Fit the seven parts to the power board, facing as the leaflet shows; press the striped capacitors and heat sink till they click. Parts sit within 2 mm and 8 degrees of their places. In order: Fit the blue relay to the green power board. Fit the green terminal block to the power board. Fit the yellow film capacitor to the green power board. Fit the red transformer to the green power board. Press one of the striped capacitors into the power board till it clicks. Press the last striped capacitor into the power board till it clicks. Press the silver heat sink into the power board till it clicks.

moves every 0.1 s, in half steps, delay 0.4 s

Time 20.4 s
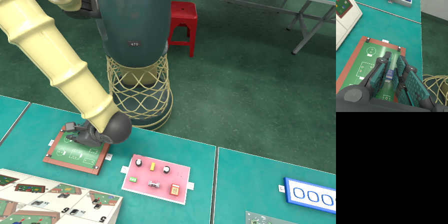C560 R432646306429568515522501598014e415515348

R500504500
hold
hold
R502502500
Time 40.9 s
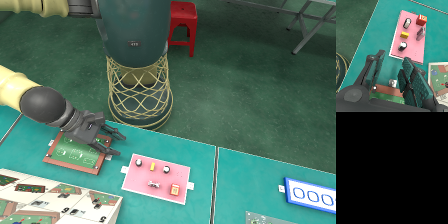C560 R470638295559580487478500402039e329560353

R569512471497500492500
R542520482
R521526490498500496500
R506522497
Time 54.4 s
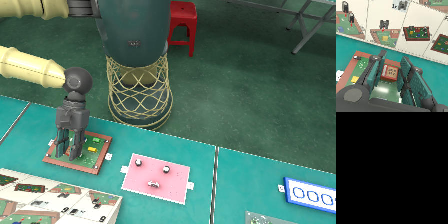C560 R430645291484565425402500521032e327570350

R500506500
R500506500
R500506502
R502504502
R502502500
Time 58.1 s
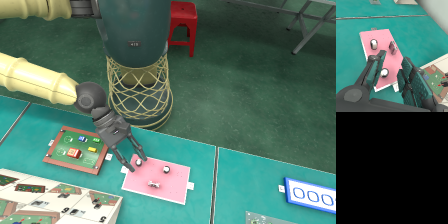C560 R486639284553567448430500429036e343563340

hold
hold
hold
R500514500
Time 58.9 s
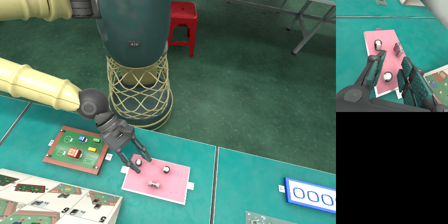C560 R488642284556566450433501426036e345564338

R500510500500500500464
hold
hold
hold
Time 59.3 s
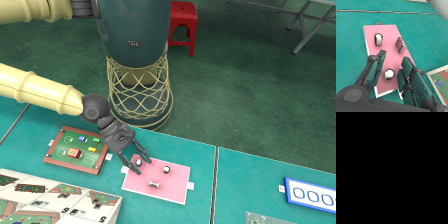C560 R488649284556567451434500425036e346568336

R502498500
R500494500
R500486500
R498468502500502500500
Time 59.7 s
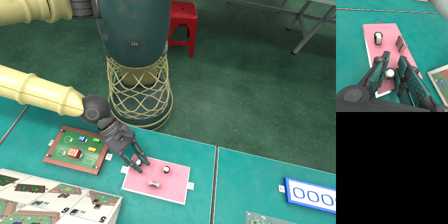C560 R488649284556567451433500425020e345570335

R490452503500508500500
R468446503500522500500
R443454506500536500500
R413472509500554500500
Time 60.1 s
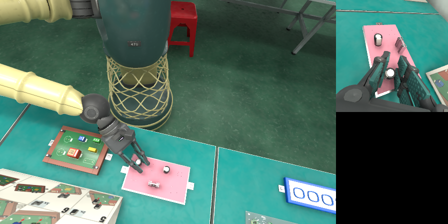C560 R488647284556567450433500426020e345569336

R390488511500570502500
R378496512500578502500
R374498513500582502500
R374500513500584502500
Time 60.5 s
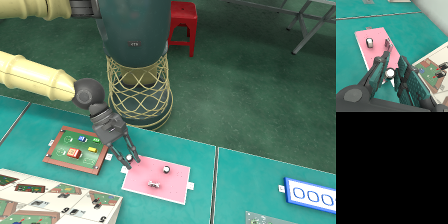C560 R479637285545566440420501440020e341564341

R374500513502584502500
R376500516502582502500
R378502516502580504500e498502500
R396510514500568504500
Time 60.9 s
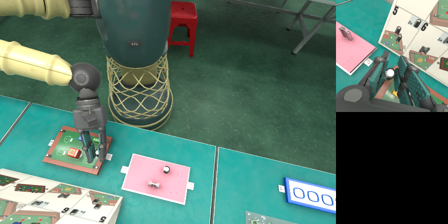C560 R452636288506567426400501493020e335563346

R419520510500554502500
R449530507500536502500
R476536504500518502500
R492530501500508502500
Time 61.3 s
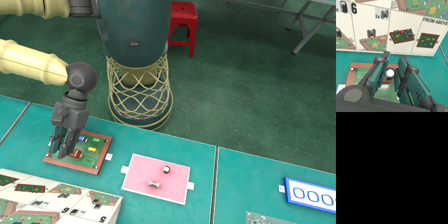C560 R426636291465567435412501548020e333563347

R498518500
R500508500
hold
hold
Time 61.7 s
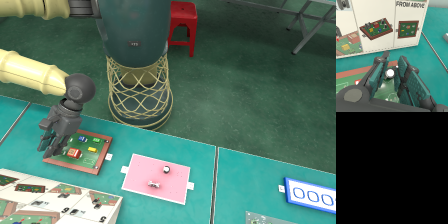C560 R416643293451567444425500566020e333566346

hold
R502500500502498500500
R502504500502496502500
R502506500
R500508502
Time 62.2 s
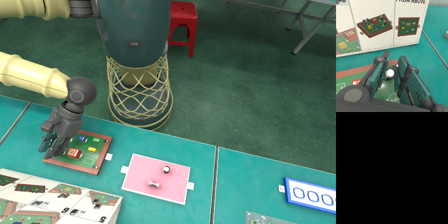C560 R416645293450567445426500567020e333567345

hold
R500502500
hold
R502502500
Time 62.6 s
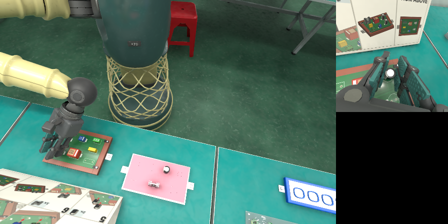C560 R416646292451567444425499566020e334567345

R502502502
R502504500
R500506500
R500506500
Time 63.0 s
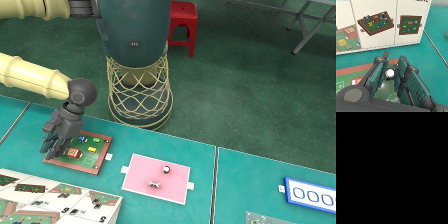C560 R416646292451567444425499566020e334567345

R500504500
R502504500
hold
R500502500
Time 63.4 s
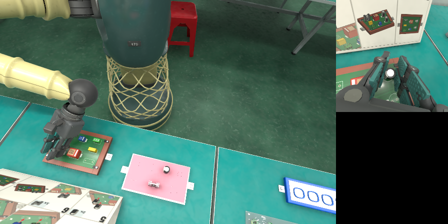C560 R416647293451567444425499566020e334568345

R500500500
hold
hold
R502500500500500500514
R502500500500500500508
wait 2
R500496500
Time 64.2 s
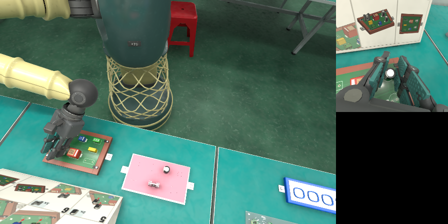C560 R416647293450567444425499566020e334568345

R500492500
R500482500
R502470500
R506462501502496500500
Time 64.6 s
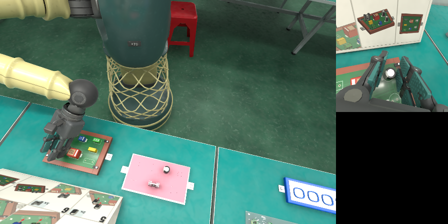C560 R416648293450567444425499566028e334568344

R514462499502490498500
R533474495504478496500
R555486489506462497500
R576496486509446495507
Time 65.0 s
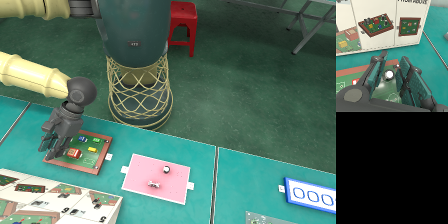C560 R416644292451567444425499566028e333566346

R592500483511436493500
R600500484513430495500e494512499
R606502483512426497500
R608502483512426497500
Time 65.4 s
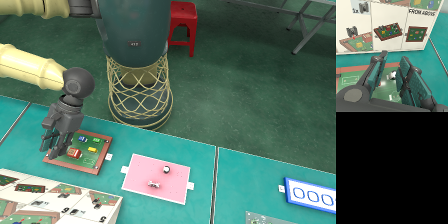C560 R423638291461569439415498552028e333563348

R610500485510426497500
R610498487508424499500
R610500489504424498500e524510478
R608500489502426498500e533514471
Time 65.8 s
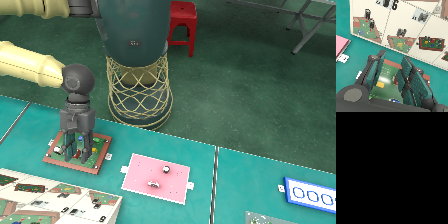C560 R444638287495576435400498505035e333564347

R607500491502426498500e540514466
R605498491500428496500e544516464
R599500494498432496500e544524462
R591500493499436494500e544542458
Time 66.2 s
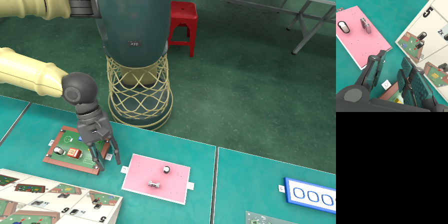C560 R468638284528580447412499452035e338564343

R589500493499436494500e545558454
R587502495499438492500e553572451
R577504494501446492500e553574455
R563506494501454494500
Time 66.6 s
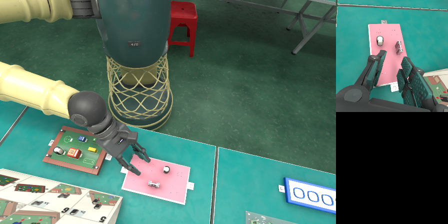C560 R490638282551580468448500415035e348567335

R542512498500468496500
R524520500500484496500
R510516499500494498500
R502512500
